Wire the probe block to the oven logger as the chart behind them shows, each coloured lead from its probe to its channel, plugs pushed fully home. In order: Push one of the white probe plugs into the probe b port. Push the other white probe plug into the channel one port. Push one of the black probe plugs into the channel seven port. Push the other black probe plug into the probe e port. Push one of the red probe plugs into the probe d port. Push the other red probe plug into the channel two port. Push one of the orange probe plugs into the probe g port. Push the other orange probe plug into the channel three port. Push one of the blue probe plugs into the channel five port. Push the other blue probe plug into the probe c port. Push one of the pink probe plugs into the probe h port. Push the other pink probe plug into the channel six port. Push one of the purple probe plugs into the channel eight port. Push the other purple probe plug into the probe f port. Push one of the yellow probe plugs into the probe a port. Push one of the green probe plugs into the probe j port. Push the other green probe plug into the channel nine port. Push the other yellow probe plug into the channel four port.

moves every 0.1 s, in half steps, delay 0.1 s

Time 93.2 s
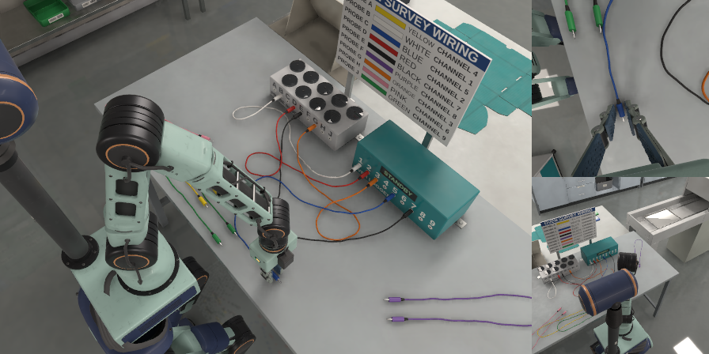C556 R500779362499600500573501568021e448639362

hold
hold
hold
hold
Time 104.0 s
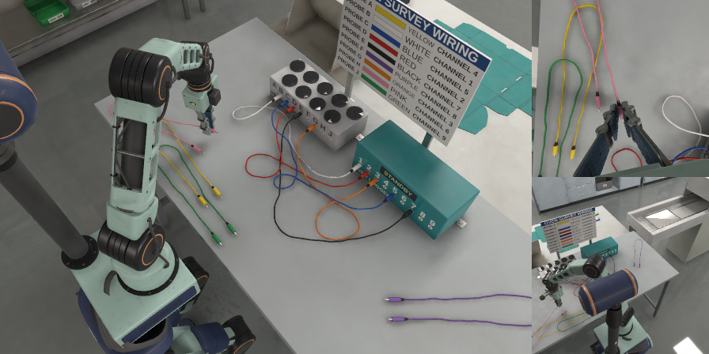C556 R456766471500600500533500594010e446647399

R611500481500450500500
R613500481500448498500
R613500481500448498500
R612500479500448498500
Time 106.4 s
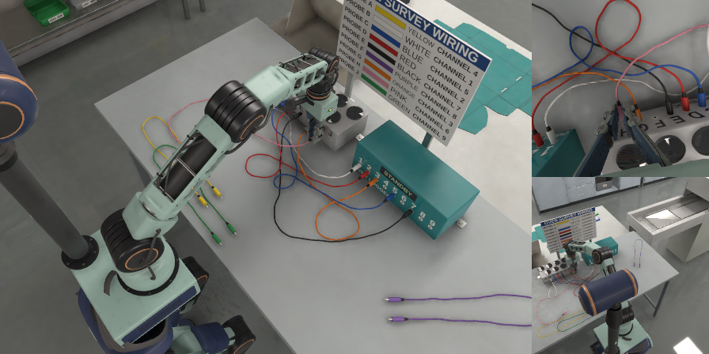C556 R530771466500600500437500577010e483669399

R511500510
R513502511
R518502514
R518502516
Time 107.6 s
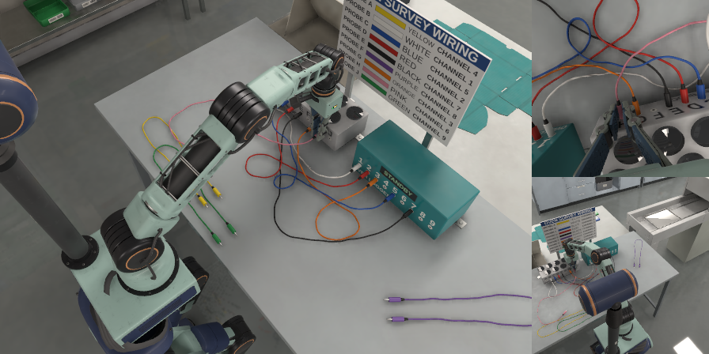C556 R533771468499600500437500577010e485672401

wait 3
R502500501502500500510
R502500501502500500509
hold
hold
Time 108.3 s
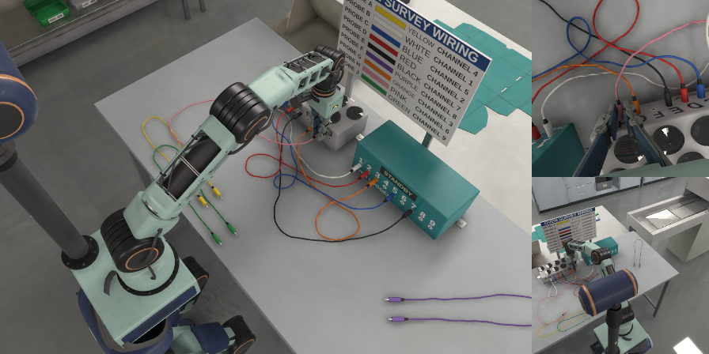C556 R533771468499600500437499577019e485672400

R493488498
R485464489500500498500
R461452477500504498503
R431456463500508500500
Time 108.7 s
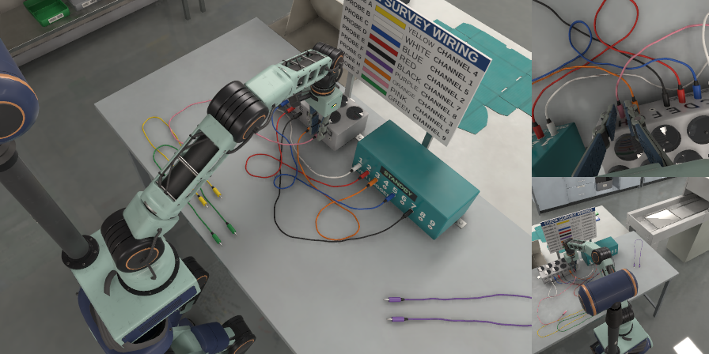C556 R531766466501600500437500578019e481665397

R407474467500518500505
R395488485500532502500
R388498499499540502503
R386502503499544502500
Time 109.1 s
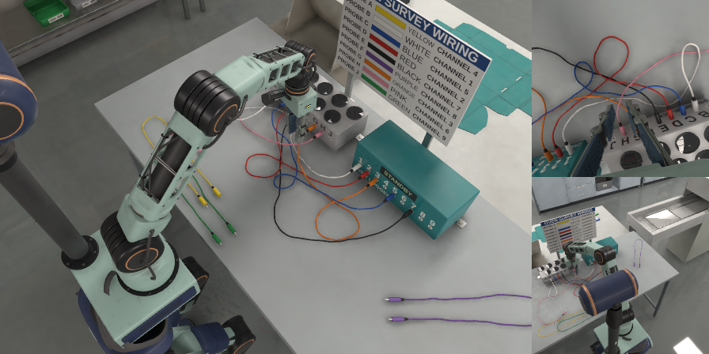C556 R510761461501600501452499588028e466653392

R386502503500544502503
R387500503500542502500
R391500502499542502504
R387502503499542502500
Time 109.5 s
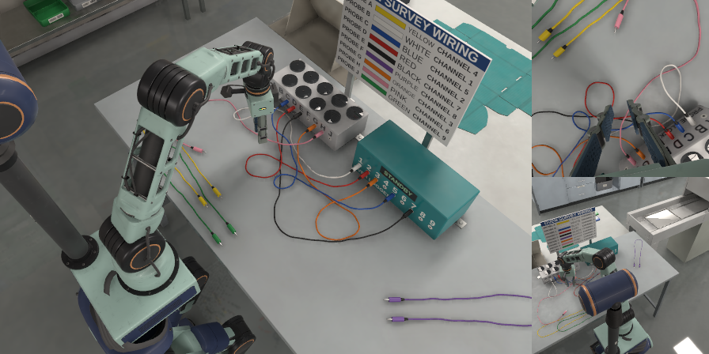C556 R485761461501600501483499599034e453646391

R387502503500544502503
R387502503500544502500e459486492
R390502504500542502503
R391502502500542502500
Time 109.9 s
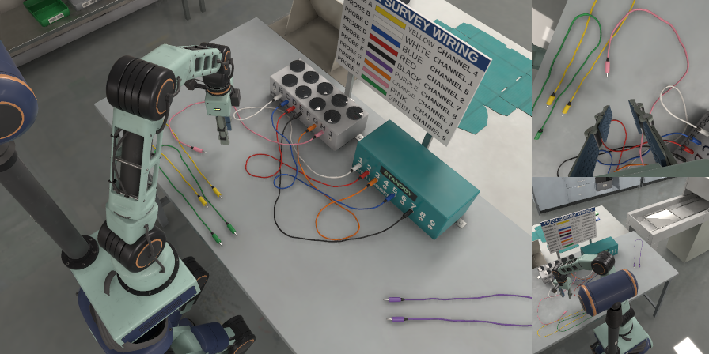C556 R460762462501600501517499599041e443643390

R408508502500534502500
R439524503499522502500
R473526500499512502500
R492514502
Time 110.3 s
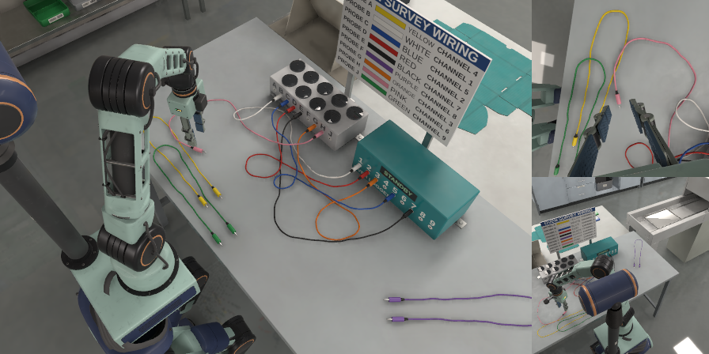C556 R443765462501600500538500593043e438643392

R498502500
hold
hold
R500516498500502500489
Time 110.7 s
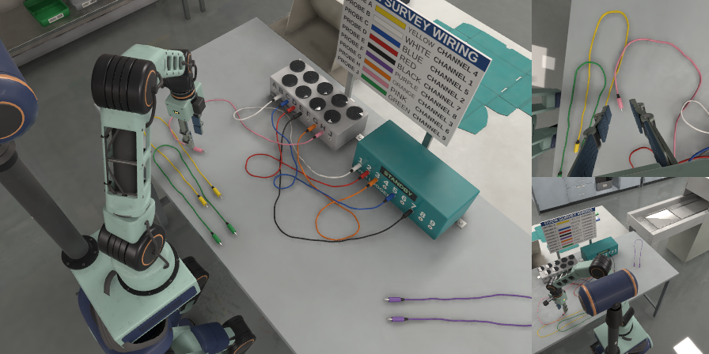C556 R442766462500600500539500592043e439643392

R498532499500502500480
R498542499500502500500
R500542498500502500500
R500536500500502500500
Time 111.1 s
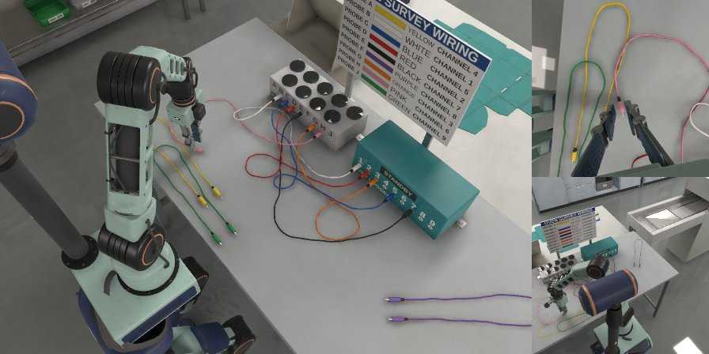C556 R442774462500600500540500591023e440645397

R500530500
R500520500
R500512500
R500506500
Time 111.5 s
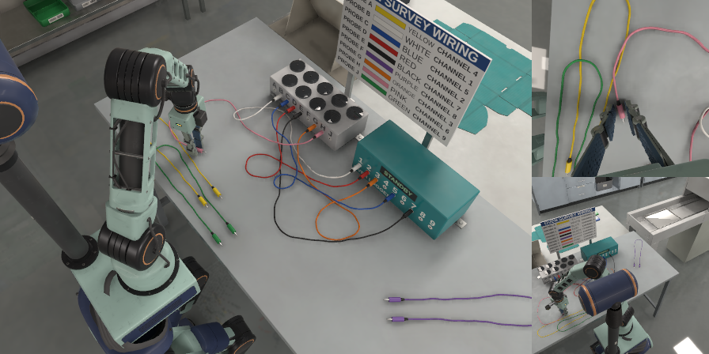C556 R442779462500600500541500591023e441647400

hold
R500504500500500500490
R500504500500500500490
R500504500500500500490
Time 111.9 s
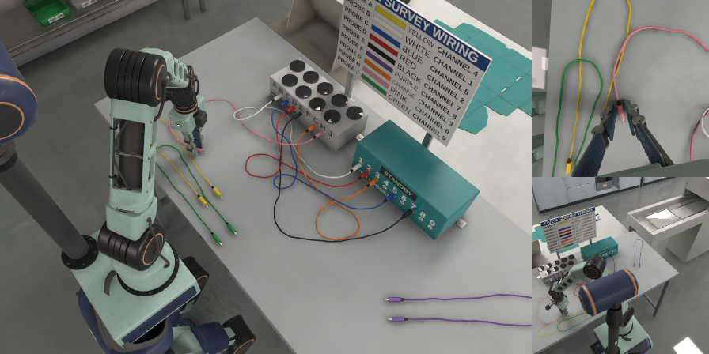C556 R442779461500600500541500591013e441647400

R500502500500500500487
hold
hold
hold
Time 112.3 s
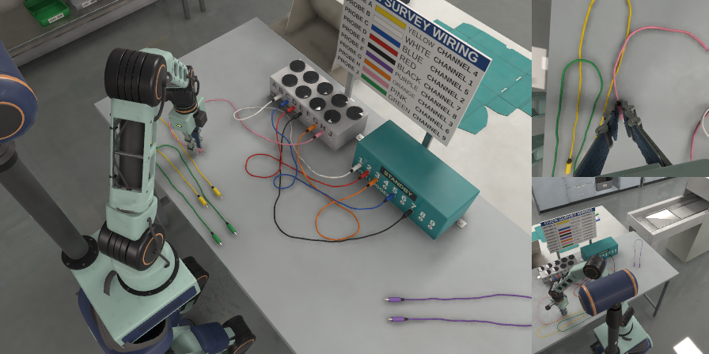C556 R442779462500600500541500591010e441647400

hold
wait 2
R500476500
R506450499
R526438487502494500500
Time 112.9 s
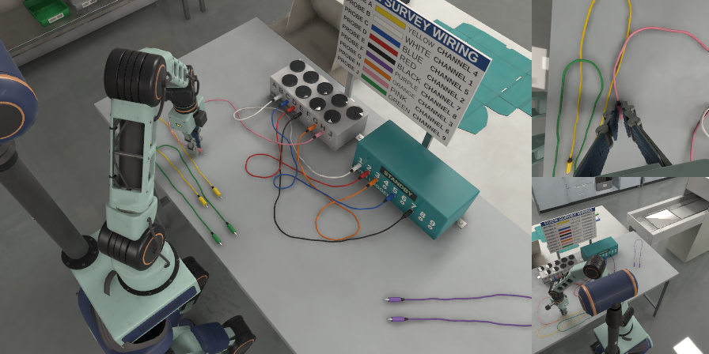C556 R442776462500600500541500591010e440645396

R550442475500486500500
R575464463498482500500
R592490455498478500500
R597500451500476498500
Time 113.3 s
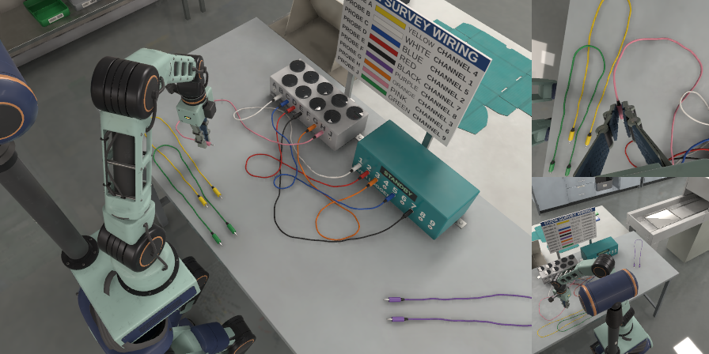C556 R455766455500600500530500595010e442641387

R597500451500476498500
R597498451500476498500
R597500451500476498500
R599498451500476498500
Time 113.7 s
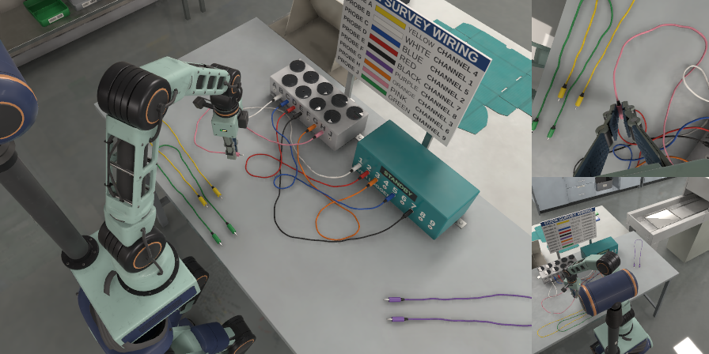C556 R476766445500600501512499599010e446641382

R598498453498476499500
R597500451498476499500e542508486
R595500452500476498500
R599500451500476498500
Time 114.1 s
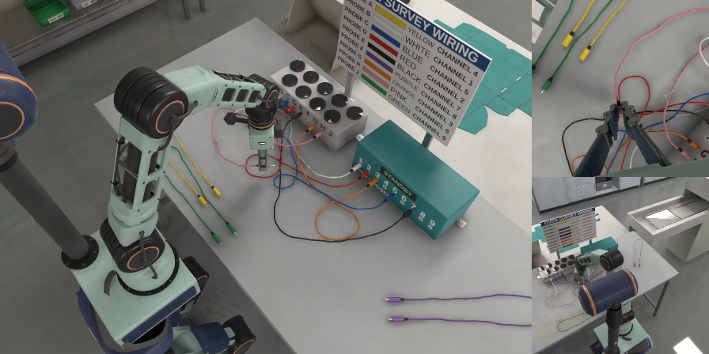C556 R498765434500600500494500600010e455643379

R597500451500476500500
R595500452500476500500
R597498451500476498500
R597498451500476498500
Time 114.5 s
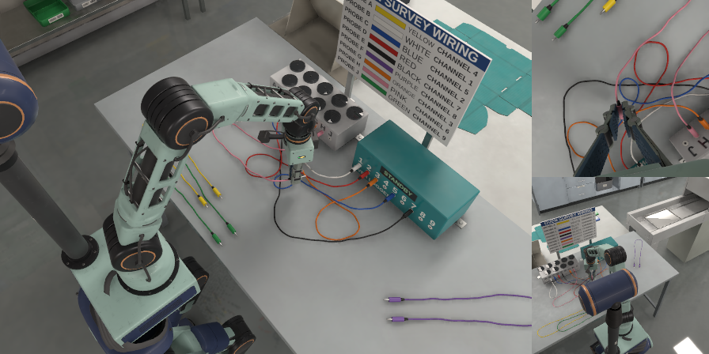C556 R520765424499600501475499597010e466647376

R597500451500476498500
R595500452500476498500
R597500451500476498500
R596500454500476498500
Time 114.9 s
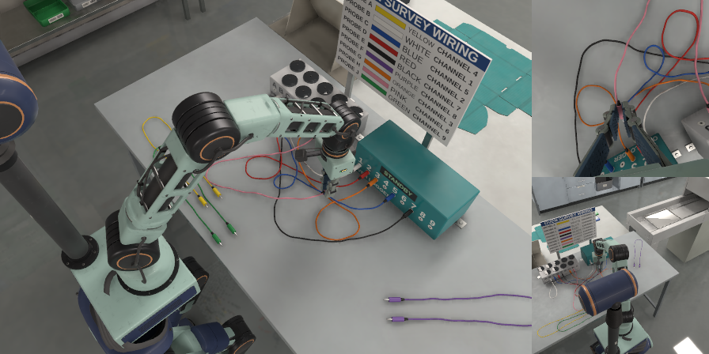C556 R542765413499600501458499591010e478654373

R598500453500476498500
R598500453500476498500
R594504456500478498500
R579518477500484498500
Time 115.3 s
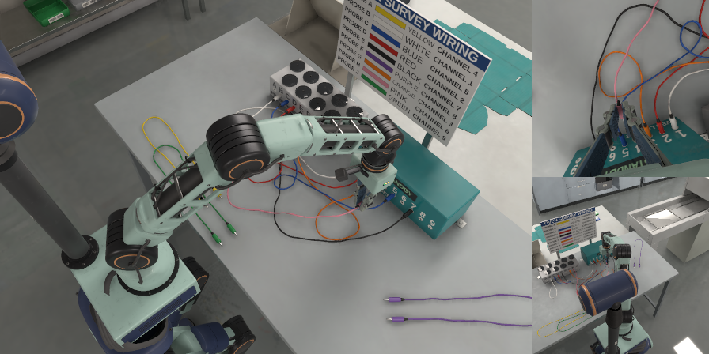C556 R563765403499600501442499581010e491665369

R558528502500490498500
R543522516
R530510520
R514502513
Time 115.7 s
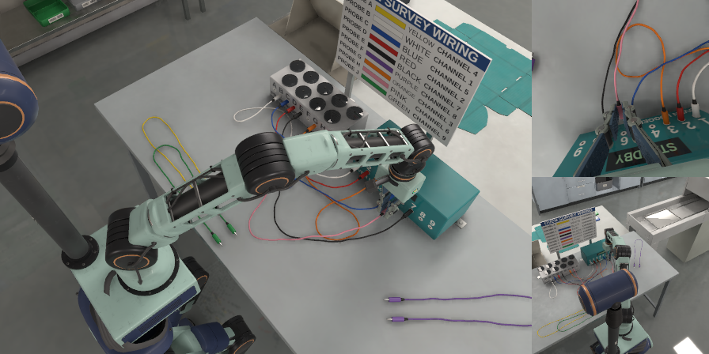C556 R576769403499600500437499577010e498675372

hold
R500500500
hold
hold
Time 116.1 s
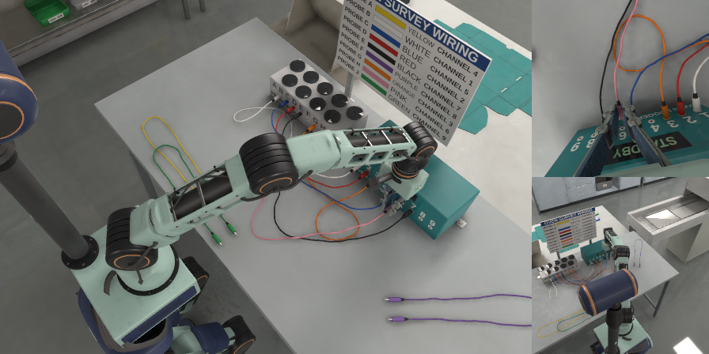C556 R577770404500600500437500577010e498675372

R504502501
R510504500
R512506499
R512504499
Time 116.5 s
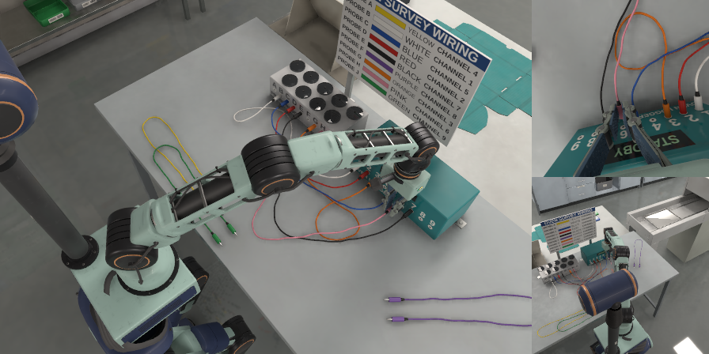C556 R578770404500600500437500577010e500677373

R509502502
R507500504
R508502506
R510502508
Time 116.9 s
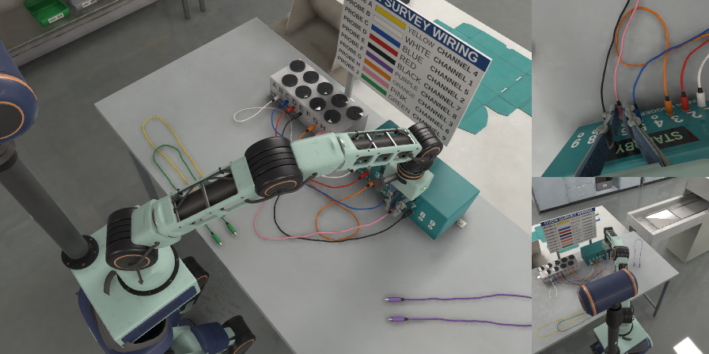C556 R580771405500600500437500577010e501679373

R511500510
R514500513
R516500515500500498500
R518502514
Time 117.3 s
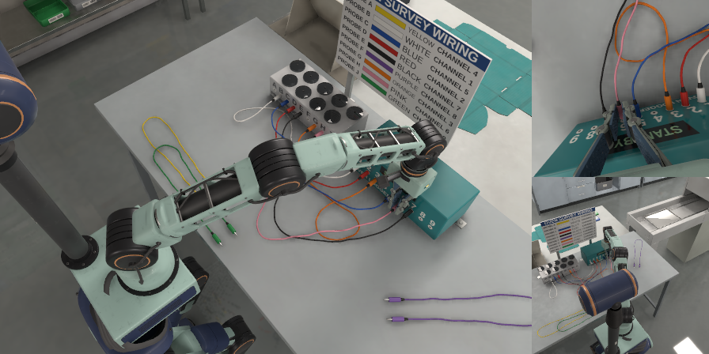C556 R582771406499600499437500578010e503683375

R521502518
R523502519
R511502510
R503500503
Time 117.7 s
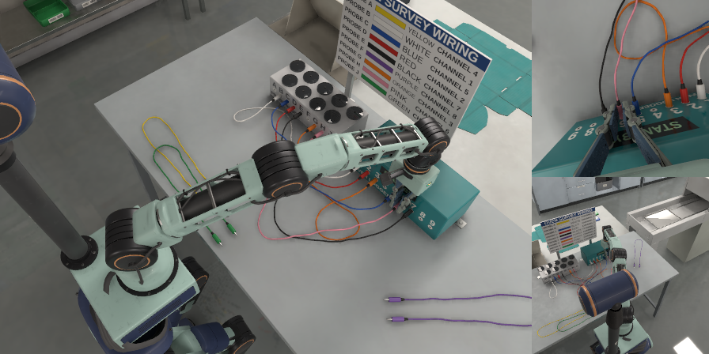C556 R583771407498600499437500577010e504685377

R502500501
hold
R503500503
hold
R500500500500500500500
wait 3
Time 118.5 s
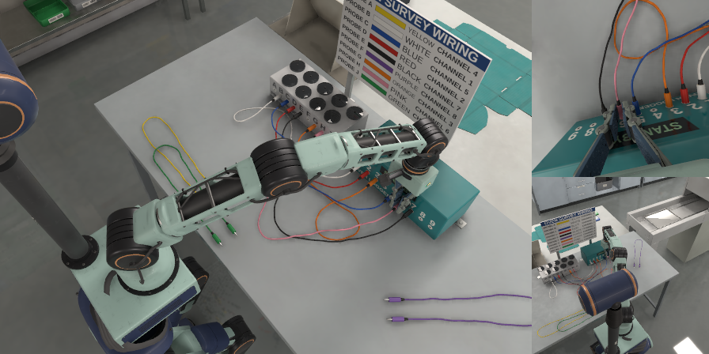C556 R583771407500600499437500577010e503683376

R500500500500500500510
R500500500500500500509
hold
hold
hold
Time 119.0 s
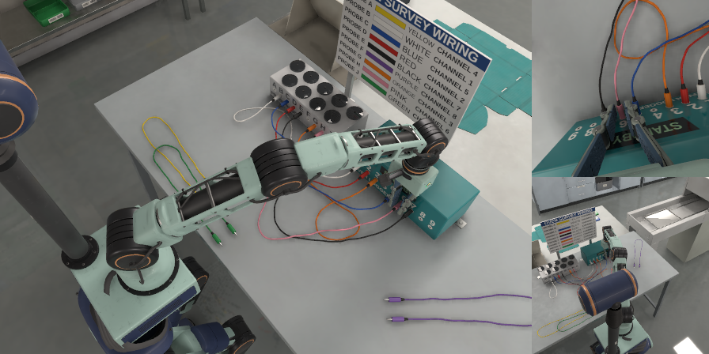C556 R583771407500600499437500577019e503683376

R492480494501500498500
R482458486503502497503
R466452463502520500500
R455464441500544502505
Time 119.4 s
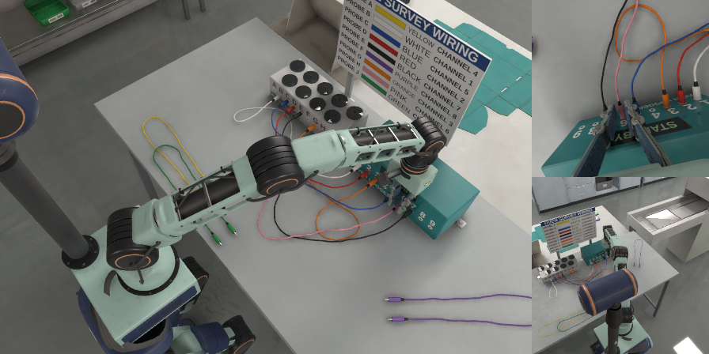C556 R580765405501600501439500579022e498674372

R466478436500568500500
R484490442502588500500
R496500450502596501500
R500502451501596504504
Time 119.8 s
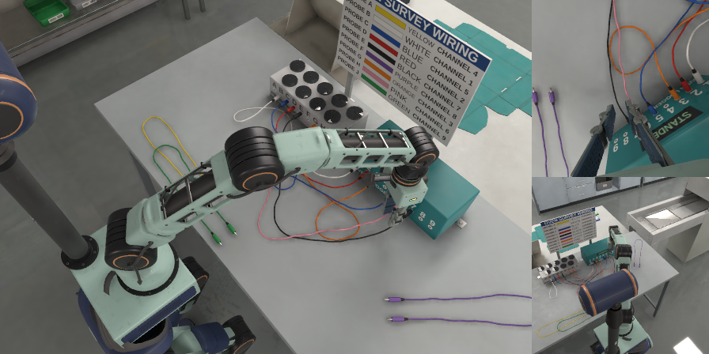C556 R574761391502600501491499600025e492665369

R500500451500598502500
R500502451500600502500
R500500451500600502500
R502502450500598500505
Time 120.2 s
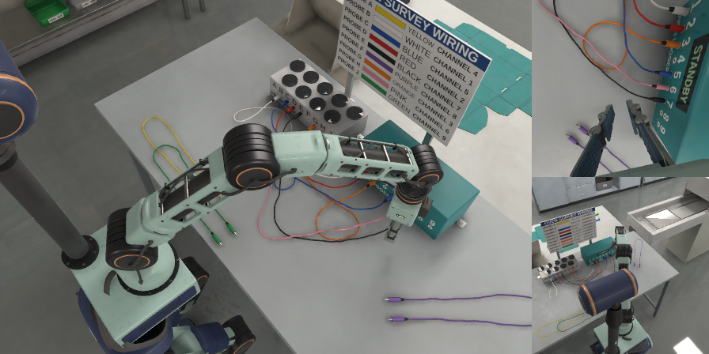C556 R574761380500600501562499578029e491665369

R500502451500598500500
R500500451500598500500
R500500451500598500500e501500496
R500502451500600500504
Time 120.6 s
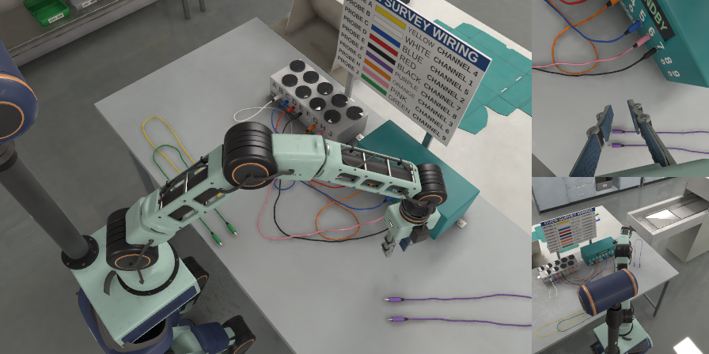C556 R575761369501600501599499515034e491665369

R500502451500598500500
R500502451500598500500
R501500452500598500503
R500500451500598500505
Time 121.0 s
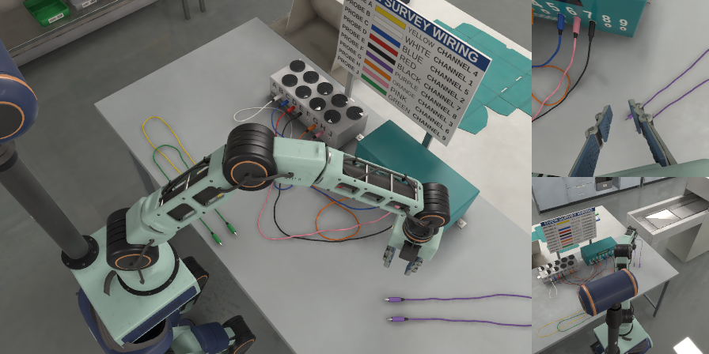C556 R575762358501600500582500442040e491666370

R500502451502598500500
R501504452502596500500
R500514459500580502500
R502526473500556500500
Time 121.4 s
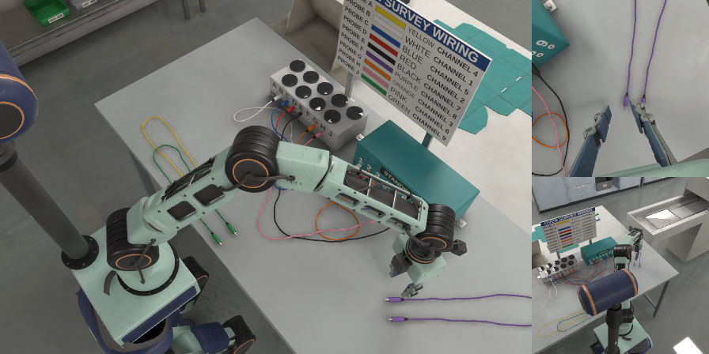C556 R575762348501600501522501402043e494668370

R501522485500532500500
hold
hold
hold
